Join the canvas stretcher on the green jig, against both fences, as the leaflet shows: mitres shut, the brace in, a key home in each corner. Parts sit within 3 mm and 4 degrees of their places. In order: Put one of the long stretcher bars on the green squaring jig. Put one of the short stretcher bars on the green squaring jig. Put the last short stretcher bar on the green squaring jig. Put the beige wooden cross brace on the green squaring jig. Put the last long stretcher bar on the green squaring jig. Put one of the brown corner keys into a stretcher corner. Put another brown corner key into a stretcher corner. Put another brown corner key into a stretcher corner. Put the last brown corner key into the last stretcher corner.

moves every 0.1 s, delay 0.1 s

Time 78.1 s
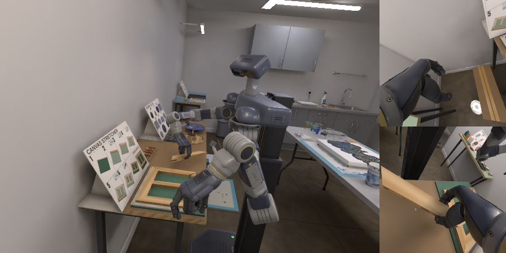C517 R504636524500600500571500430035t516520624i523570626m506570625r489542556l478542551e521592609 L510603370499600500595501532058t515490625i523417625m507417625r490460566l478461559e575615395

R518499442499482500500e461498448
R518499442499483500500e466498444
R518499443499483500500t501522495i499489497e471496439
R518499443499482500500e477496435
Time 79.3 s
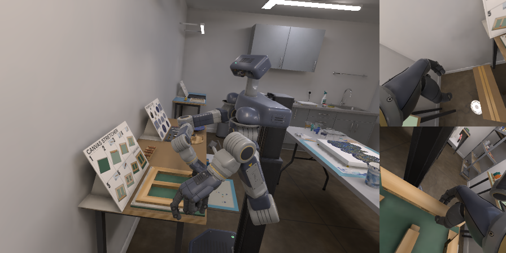C517 R527640458500600500600500492035t515520624i523570626m506570625r489542556l478542551e502588533 L510603370499600500595501532058t515490625i523417625m507417625r490460566l478461559e574615394

R501509501
R501503502
R501500501
R501500501
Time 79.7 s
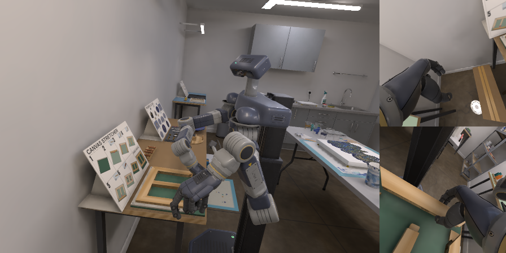C517 R527643458500600499600500493035t515520624i523570626m506570625r489542556l478542551e503590532 L510603370499600500595501532058t515490625i523417625m507417625r490460566l478461559e574615394

hold
hold
Rt501523494i499488497
hold
hold
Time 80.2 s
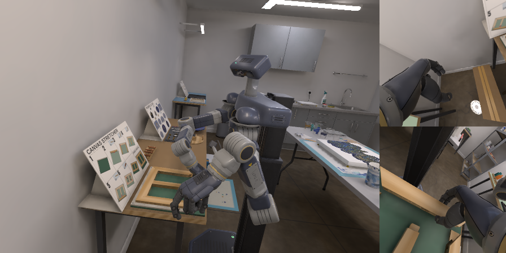C517 R527644458500600499600500492035t515520624i523570626m506570625r489542556l478542551e503590532 L510603370499600500595501532058t515490625i523417625m507417625r490460566l478461559e574615394

hold
R502506501
R502512501e502503497
R501513501e502503497
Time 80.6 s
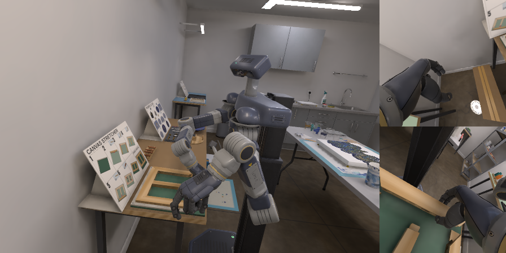C517 R527645458500600499600500492035t514520624i524570626m506570625r489542556l478542551e503590532 L510603370499600500595501532058t515490625i523417625m507417625r490460566l478461559e574615394

R501510500e502503497
hold
R501502501
Rt502522495i499489497
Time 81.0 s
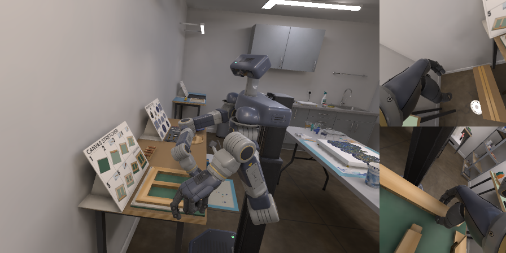C517 R527649458500600499600500493035t514520624i524570626m506570625r489542556l478542551e504592532 L510603370499600500595501532058t515490625i523417625m507417625r490460566l478461559e575615395

hold
hold
R500500501
R497500502
R495500502500501500500
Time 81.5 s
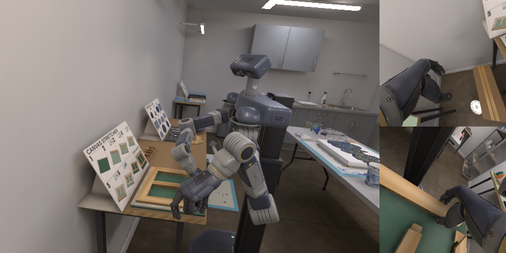C517 R527649458500600499600500492035t514520624i524570625m506570625r489542556l478542551e504592532 L510603370499600500595501532058t515490625i523417625m507417625r490460566l478461559e575615395

R495500502
R495500501
R495500501
R495500501
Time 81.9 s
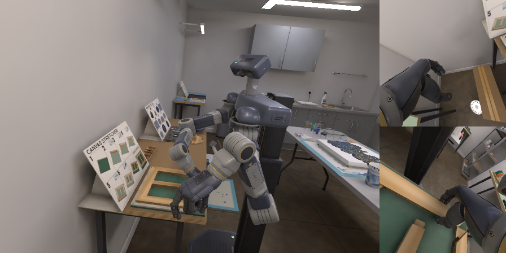C517 R524649458500600499600500492035t514520624i524570625m506570625r489542556l478542551e504592532 L510603370499600500595501532058t515490625i523417625m507417625r490460566l478461559e575615395

R495500501
R495500502
R495500502
R495500502
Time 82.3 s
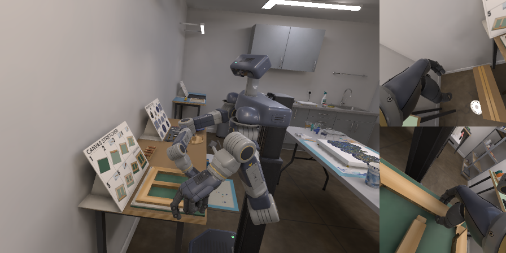C517 R522649458500600499600500491035t515520624i524570625m506570625r489542556l478542551e504592532 L510603370499600500595501532058t515490625i523417625m507417625r490460566l478461559e575615395

R495500502t502522494i498488496m500489496
R495500502
R495500501
R496499501t502527493i498486497m499488496
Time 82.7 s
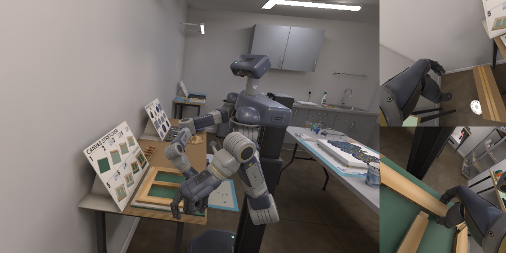C517 R519649458500600499600500491035t515520624i523570625m507570625r489542556l478542551e504591532 L510603370499600500595501532058t515490625i523417625m507417625r490460566l478461559e575615395

R496499501t503530491i498484496m499486495
R495500501t503532491m499485495
R495500502t503531491
R495499502t502529492m500486495
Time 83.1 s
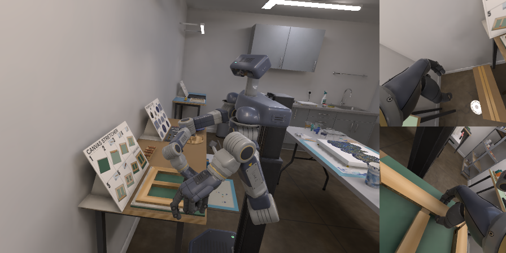C517 R517649458500600499600500492034t515521624i523570625m506570625r489542556l478542551e504591531 L510603370499600500595501532058t515490625i523417625m507417625r490460566l478461559e575615395

R495500501t502527492i499485496m500487495
R496500501t502525493i499486496m500488495
R497500501t501523494i499487497m499489496
R497500501t502522494i499488497
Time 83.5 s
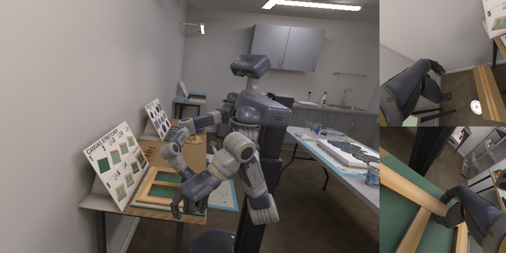C517 R514649459500600499600500492034t515521624i524570625m507570625r489542556l478542551e504591531 L510603370499600500595501532058t515490625i523417625m507417625r490460566l478461559e575615395

Rt502521495
R498500501
Rt502522495i498486497
Rt502523494i498486496m500487495
Ri498485496
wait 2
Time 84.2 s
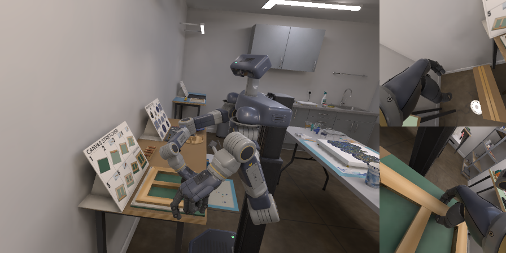C517 R514649459500600499600500492035t515522624i524571625m507571625r489542556l478542551e504591530 L510603370499600500595501532058t515490625i523417625m507417625r490460566l478461559e574615395

R498499501t501512498i499492498m500493498
Rt500501500i499500500m499500500
R498498501t500498500i500501500m500501500
R499497501t500497500i500502500m500502500e499496500
R500495501t500496500i500502500m500502500e498494500
R500491501t500492500i500506500m500506500r500499502l500499501
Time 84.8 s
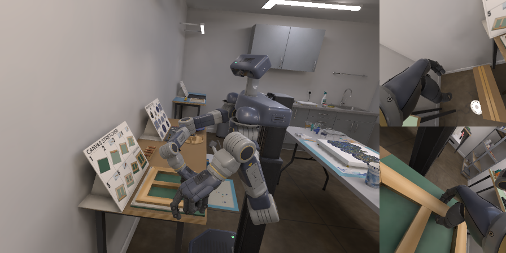C517 R513649459500600499600500492041t515520624i524575626m507575626r489542556l478542551e504590530 L510603370499600500595501532058t515490625i523417625m507417625r490460566l478461559e574615395

R501482501t500492500i500509499m500509499r500499504l500500503
R501475501m500508499l500499503
R502476501i500503500m500503500r500499507l501498506
R502480501
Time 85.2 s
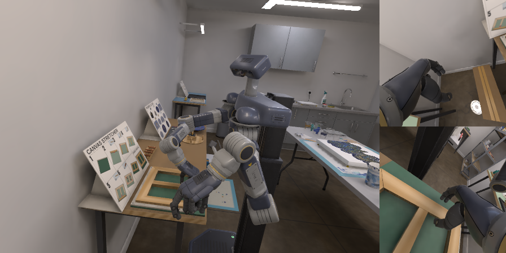C517 R513641459500600499600500491057t515512624i524584625m507584625r490541560l478541554e503587531 L510603370499600500595501532058t515490625i523417625m507417625r490460566l478461559e574615395

R502488501l500500503
Ri500499500r500500502l501500502
Rm500499500
Rl501500501
Rl500500501
Rt500498501i499504501m499495498
Rt500491501i497511501m498481489
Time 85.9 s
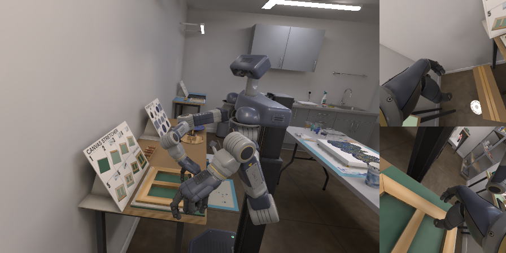C517 R513637459500600499600500492057t515511624i524582626m507582626r490541566l479539559e502585531 L510603370499600500595501532058t515490625i523417625m507417625r490460566l478461559e574615395

Rt500483500i494518500m498468472
Rt500480498i494518498m500467460
Rt500485498i496512497m499480463
Ri496508497m500492476
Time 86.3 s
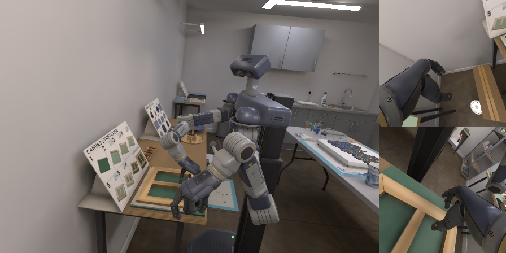C517 R513637459500600499600500492065t515496625i521598627m506552600r490541566l478539560e502585531 L510603370499600500595501532058t515490625i523417625m507417625r490460566l478461559e575615395

Ri497503499m501498492
Rm501500495
hold
hold
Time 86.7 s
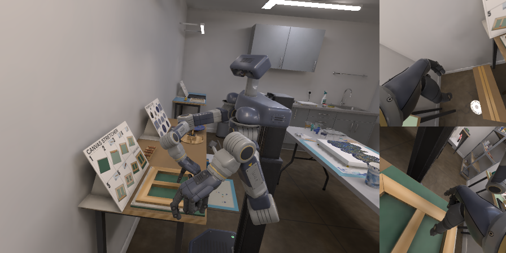C517 R513637459500600499600500492072t515488623i516606624m506543577r490541566l478539560e502585531 L510603370499600500595501532058t515490625i523417625m507417625r490460566l478461559e575615395

hold
R503501514500507500500t500505501i500494501e494501519
R504502530500515500500t500509502i500490502
R506503547500523500500t500509501i500491501
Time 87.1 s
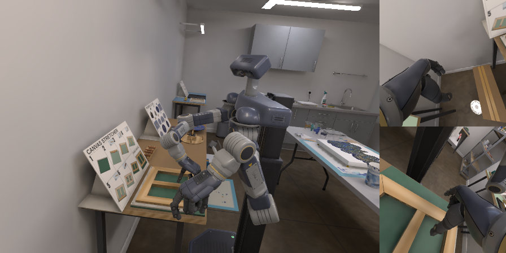C517 R514637460500600500599500488071t515489623i515604624m506544574r490541566l478539560e501585535 L510603370499600500595501532058t515490625i523417625m507417625r490460566l478461559e574615395

R508504557500528500500t500506500i500493500e501516583
R509504560500530500500t500504500i500495500e511514584
R510503556500529499500t500501500i500498500e521513579
R510504550500526499500t500507501i500493501m500500499l501500499e527511568
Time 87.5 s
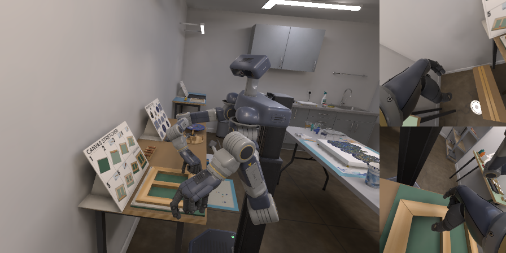C517 R515639483499600500587501450055t515498624i515593625m506544574r490541566l478539560e500591569 L510603371499600500595501532058t515490625i523417625m507417625r490460566l478461559e574615395

R508506543501522499500t500503500i499500500m500500501l501500500e530510556
R505513528501514499500t500502500i500501500m500500501e523509534
R503520513500506500500m500500501e513509514
R500520503i500501500
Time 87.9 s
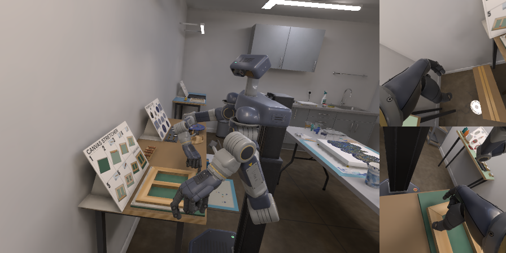C517 R517642501500600500566500425050t515502625i515591626m506544574r490541566l479539559e511596593 L510603370499600500595501532058t515490625i523417625m507417625r490460566l478461559e575615395

R498516499
R497509498
R497502497
R496499496
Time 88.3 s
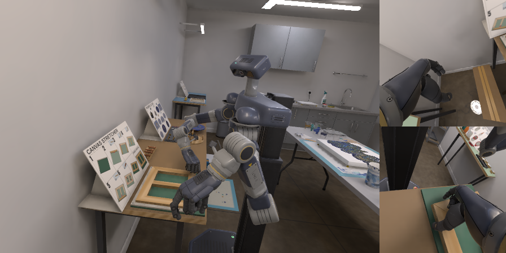C517 R517649501500600500566500424051t515502625i515592625m506544575r490541566l479539559e512599593 L510603370499600500595501532058t515490625i523417625m507417625r490460566l478461559e574615394

R496499496
hold
R500499500
R502497503t497501500
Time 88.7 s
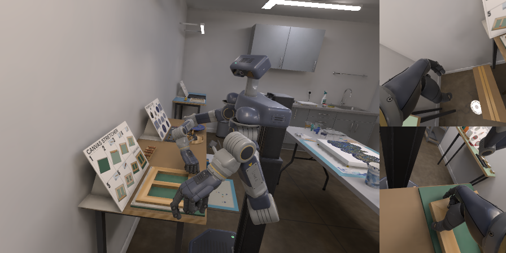C517 R515649499500600500566500425053t518501625i515593625m506544575r490541566l479539559e511599592 L510603370499600500595501532058t515490625i523417625m507417625r490460566l478461559e574615394

R504492504t496501500
R504482504
R503475502t499500500e495487502
R502477501t501500500e495488500
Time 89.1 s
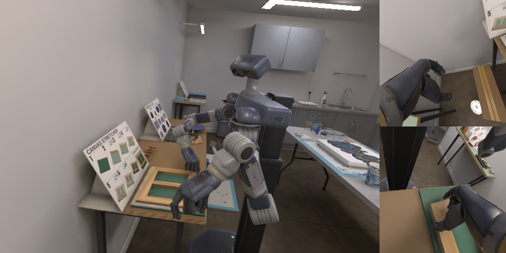C517 R516645500500600500566500425052t514501625i515592625m506544575r490541566l479539559e511598593 L510603370499600500595501532058t515490625i523417625m507417625r490460566l478461559e574615394

R502485501e497493499
R501492501e498496499
hold
hold
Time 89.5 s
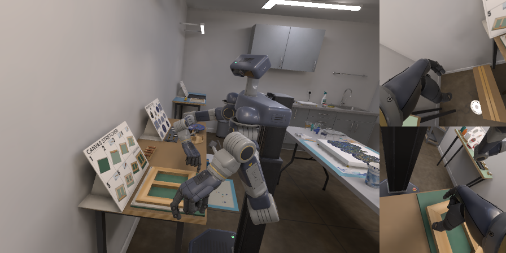C517 R516638500500600500566500425052t515502625i515592625m506544575r490541566l479539559e510594593 L510603370499600500595501532058t515490625i523417625m507417625r490460566l478461559e575615395

R501499501
hold
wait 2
R490499509499503502500t500507500i500492500
R478498518497507504500t500511500i500489500
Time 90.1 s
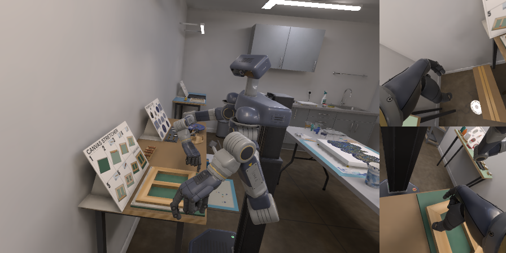C517 R516638501500600500565500424052t515502625i515592625m506544575r490541566l479539559e510594593 L510603370499600500595501532058t515490625i523417625m507417625r490460566l478461559e575615395

R466498528496511505500t500511500i500489500e520500526
R458499534495514507500t500510500i500489500e524500528
R453500537495515509500t500510500i500488500e526502526
R451500538496516509500t500509500i500488500e525504522
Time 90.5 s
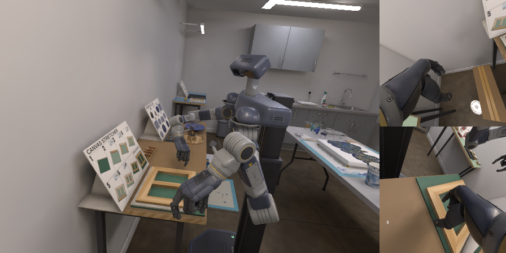C517 R498638512490599494551500414032t515514625i515578626m506544575r490541566l479539559e517594604 L510603370499600500595501532058t515490625i523417625m507417625r490460566l478461559e575615395

R451500538497516510500t500509500i500494500e522503517
R451500538497516510500t500501500e519503513
R451500538497516510500t501509498i502488497m500500498r500500499l500500499e516503510
R450500538498516511500t500503500i500497500m500500499r500500501l500499500e512504507
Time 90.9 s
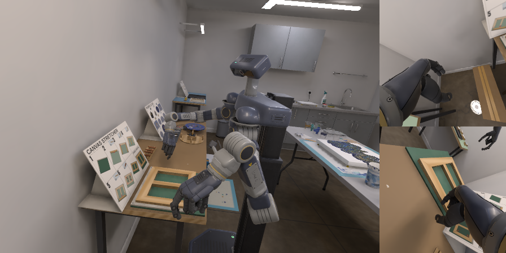C517 R475638528475597492528500404020t515522625i515570626m506544575r490541566l479539559e527596612 L510603370499600500595501532058t515490625i523417625m507417625r490460566l478461559e575615395

R452501537499516511500t501509498i501491498r501500500l500500499e508504504
R454502535499515510500t501519495i502484495m500500498r500500498l500500498e505504501
R458506532500514509500t499499500i499503500m500500501r500500501l500500501e503505499
R464511527501512508500r500500501l500500501e500506497
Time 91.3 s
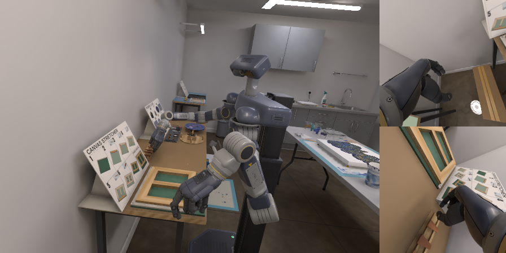C517 R453638543460592497506500400000t516536622i517554622m506544572r490540565l479539558e531597614 L510603370499600500595501532058t515490625i523417625m507417625r490460566l478461559e575615395

R476513518501508506500t499489503
R488513509500504503500i499505501
R496508503
R500502501
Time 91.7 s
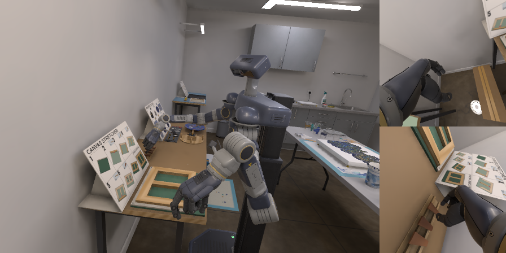C517 R443644549455589502495500400014t515527624i515567625m506544574r490540566l479539559e531600613 L510603370499600500595501532058t515490625i523417625m507417625r490460566l478461559e575615395

R501500500500500501500
hold
hold
hold
R503507500
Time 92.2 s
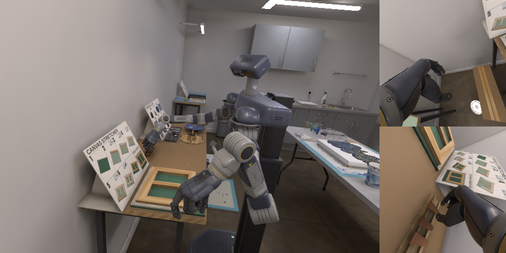C517 R443644549454589502495500400014t515527624i515567625m506544574r490540566l479539559e531601613 L510603370499600500595501532058t515490625i523417625m507417625r490460566l478461559e575615395

R504514500
R503515500
R502511500
R502506500
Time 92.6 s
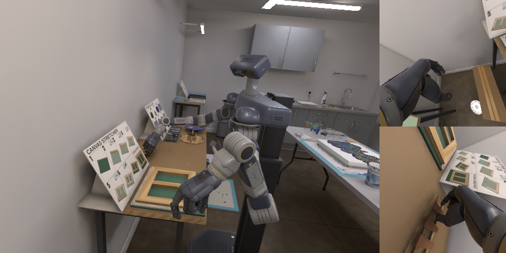C517 R443649549454589502495500400014t515527624i515567625m506544574r490540566l479539559e532604612 L510603370499600500595501532058t515490625i523417625m507417625r490460566l478461559e575615395

R501502501
hold
hold
R501499500
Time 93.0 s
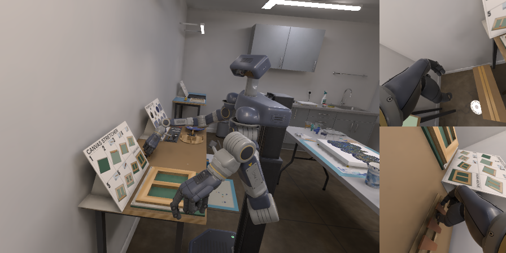C517 R444651549454589502495500400014t515527624i515567625m506544574r490540566l479539559e533605611 L510603370499600500595501532058t515490625i523417625m507417625r490460566l478461559e575615395

hold
hold
R501498500
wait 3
Rt500505500i500496500
R501500501
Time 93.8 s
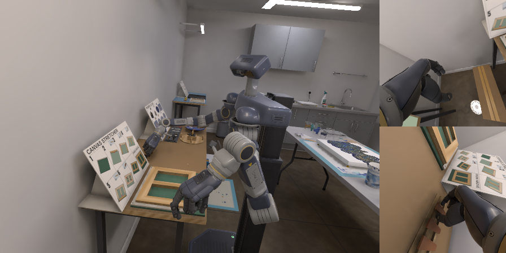C517 R444651549454589502495500400014t515527624i515567625m506544574r490540566l479539559e533604611 L510603370499600500595501532058t515490625i523417625m507417625r490460566l478461559e575615395

Rt500505500
Rt500504500i500496500
Rt500504500i500496500
Rt500501500i500499500
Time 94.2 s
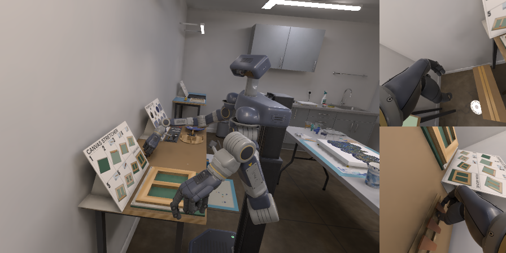C517 R444651549454589502495500400007t515532625i515563625m506544574r490540566l479539559e533605611 L510603370499600500595501532058t515490625i523417625m507417625r490460566l478461559e575615395

Rt501504499i501496499m500500499r500500499l500500499
Rt501507498i501494498m500500497r500500497l501500497
hold
Rt501508498i501492498m500500497r500500497
Ri501493498m500500497r500500497l500500498
Rm500500497l500500498
Rm500500497r500500497l500500498
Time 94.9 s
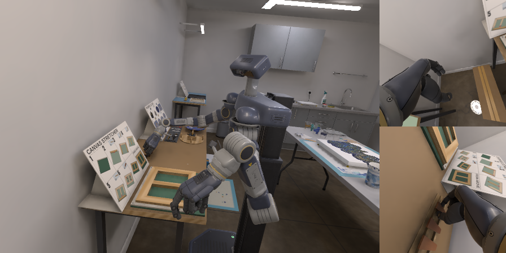C517 R444651549454589502495500400005t515533624i516562625m507544570r490540562l479539556e533605611 L510603370499600500595501532058t515490625i523417625m507417625r490460566l478461559e575615395

R502493500m500500497r500500497l500501498
R504482500e499489506
R514474500500498501500m500500497r499501498l500501498
R531473497500495500500
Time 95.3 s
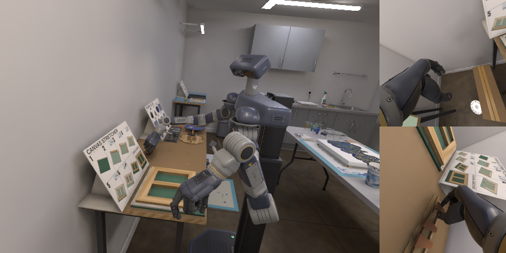C517 R445646549453588502496500400005t515533625i516562625m507544567r490540559l479540553e533603613 L510603370499600500595501532058t515490625i523417625m507417625r490460566l478461559e575615395

R540479487500492499500
R540490471500489499500r500501499l500501499e507498505
R532498457500487499500e493499497
R521500448500487499500e479499489
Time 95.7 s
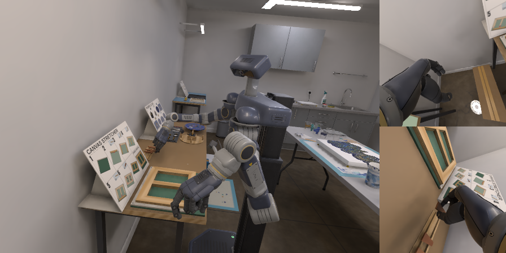C517 R461639541454589496509500400005t515533625i516562625m507544565r490541558l478541552e538601617 L510603371499600500595501532058t515490625i523417625m507417625r490460566l478461559e575615395

R514500443500487499500e469499482
R510500442500488500500e465498477
R507499441500488500500e463497472
R506499442500488499500e463497467
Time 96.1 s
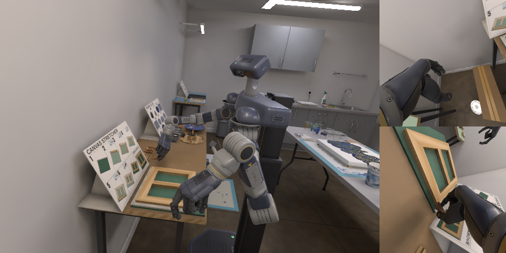C517 R467639516456589488528501404005t515533625i516562625m507544565r490542557l478541552e526600610 L510603370499600500595501532058t515490625i523417625m507417625r490460566l478461559e574615394

R505499442499489499500e465497463
R505499442499489500500e467497459
R505499442500488500500e470496456
R505499442500488500500e473495453
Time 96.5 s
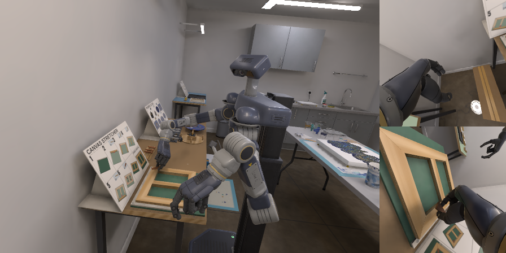C517 R470639490460590481544500410005t515533625i516562625m507544565r490542557l478541552e511598593 L510603370499600500595501532058t515490625i523417625m507417625r490460566l478461559e575615395

R505499444499489500500e478495452
R505500447499490500500e483496452
R504502452499490500500e487497453
R504505456500491501500
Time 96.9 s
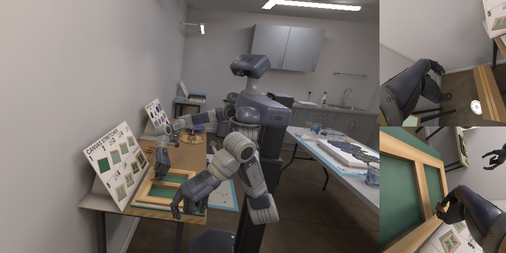C517 R473639465465590475558500419005t515533625i516562625m507544565r490542557l478541552e502595571 L510603370499600500595501532058t515490625i523417625m507417625r490460566l478461559e575615395

R503509466500494501500
R502517481499496500500
R501520493499498500500
R501516499
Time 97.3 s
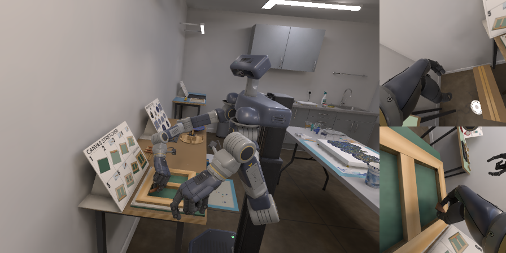C517 R474645452467590472565500424005t515533624i516562625m507544565r490542557l478541552e501596556 L510603370499600500595501532058t515490625i523417625m507417625r490460566l478461559e575615394

R501510501
R502505501
hold
R501500501
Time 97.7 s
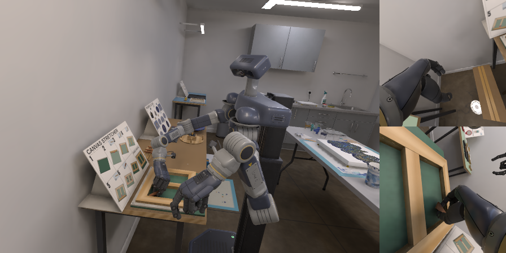C517 R474649452467590471566500424005t515533624i516562625m507544565r490542557l478541552e502599555 L510603370499600500595501532058t515490625i523417625m507417625r490460566l478461559e575615394

hold
hold
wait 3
R499500500
R498500499500499500500
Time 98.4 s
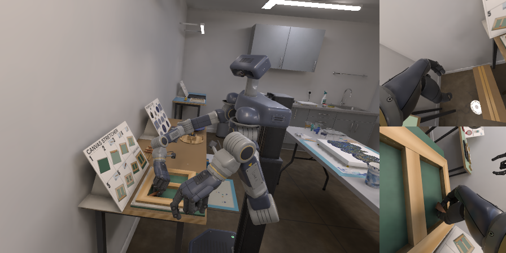C517 R474649452467590471565500424005t515533625i516562625m507544565r490542557l478541552e502599555 L510603370499600500595501532058t515490625i523417625m507417625r490460566l478461559e575615394

R497499498
R497499498
R497500498
R498500498
